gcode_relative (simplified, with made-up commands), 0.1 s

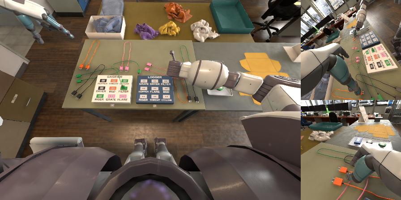R 619 -233 48, 54 8 -84, 12 -99 -2, 20, tips 21 30 154, 23 86 155, 9 55 92. L 560 468 349, 0 0 -100, -26 97 0, 85, tips 22 14 152, 22 -129 153, 8 -54 93. Base. Head 0 69. Camera 93 0 696, 36 0 -93, 0 -100 0

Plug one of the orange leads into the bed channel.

T1 G91 G1 X7.2 Y-1.7 Z-7.2 A0.0 B-1.7 C0.1 S19.8
T2 G91 G1 X0.0 Y0.0 Z0.0 A0.0 B0.0 C0.0 S85.3
